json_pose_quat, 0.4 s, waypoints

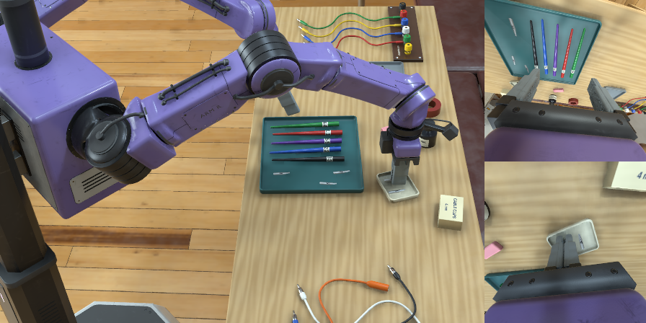R 584 -447 18, -2 1 -100, -63 -78 0, 6. L 529 -179 120, 26 -25 -93, 69 72 0, 94. Camera -335 -1138 1074, 45 60 -66, 77 -64 -6
{"right": {"position": [0.584, -0.447, 0.018], "rotation": [0.003, -0.942, 0.335, 0.013], "gripper": 0.006}, "left": {"position": [0.529, -0.179, 0.120], "rotation": [0.172, 0.366, 0.912, -0.069], "gripper": 0.094}}

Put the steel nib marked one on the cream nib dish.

{"right": {"position": [0.584, -0.447, 0.017], "rotation": [0.003, -0.942, 0.335, 0.012], "gripper": 0.021}}
